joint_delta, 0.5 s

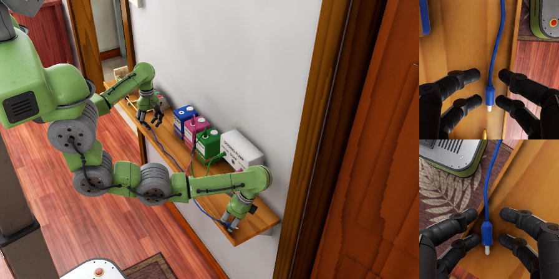R joints 33 7 48 39 137 141 71, 459 -387 24, -13 30 -94, 92 40 0, 25, tips 19 -20 146, 18 20 146, -18 19 146, -18 -20 146. L joints 5 11 32 60 51 -131 36, 561 224 37, -1 -5 -100, -99 13 0, 21, tips 19 18 146, 18 -18 146, -18 -16 145, -18 16 145. Torso joints 743. Base. Camera -204 -1043 1140, 51 58 -63, 76 -65 1

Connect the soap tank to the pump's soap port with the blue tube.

R498495492510508488510486t500508500i500493500m500491500r500509500 L502501494500494509492501t500501501i500500501m500497502r500503501 B500500500
